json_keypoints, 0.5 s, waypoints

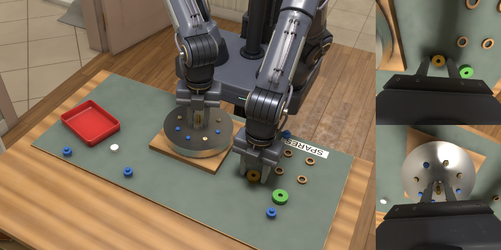R 457 40 74, 0 0 -100, -38 92 0, 29. L 518 230 30, 0 -1 -100, 0 100 -1, 44. Base. Camera 1171 414 822, -63 -36 -69, -49 87 -1
{"right": {"points": [457.3, 40.3, 193.6, 466.6, 17.4, 73.6, 447.7, 62.9, 73.6]}, "left": {"points": [518.3, 230.9, 150.1, 518.2, 262.2, 30.0, 518.0, 198.4, 30.3]}, "base": [0.0, 0.0, 0.000]}

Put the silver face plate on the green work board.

{"right": {"points": [456.8, 40.5, 194.2, 460.6, 31.4, 74.2, 452.9, 49.8, 74.3]}, "left": {"points": [556.2, 265.7, 190.4, 556.7, 292.4, 70.2, 555.6, 237.7, 70.5]}, "base": [0.1, 0.0, 0.000]}
